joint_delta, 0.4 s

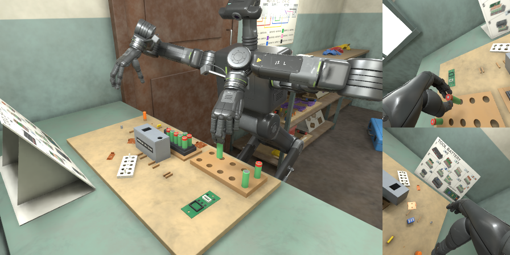R joints 122 64 -85 117 -99 86 -128, 488 -269 211, 0 0 -100, 100 0 0, 96, tips 15 -12 123, 21 106 124, 4 106 125, -13 107 122, -28 104 102. L joints 121 53 -95 124 69 -94 91, 482 218 144, 0 0 -100, -93 -37 0, 10, tips 14 -32 124, 24 -58 126, 7 -56 125, -10 -41 59, -22 -41 53. Torso joints 175. Base. Camera 952 608 468, -61 -67 -43, -74 68 -1

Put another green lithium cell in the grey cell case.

R498501499501499499501500t500500500 L501372534488533530483490t502489497i499506498m499505498r500499498l500499497 T501 B500500500
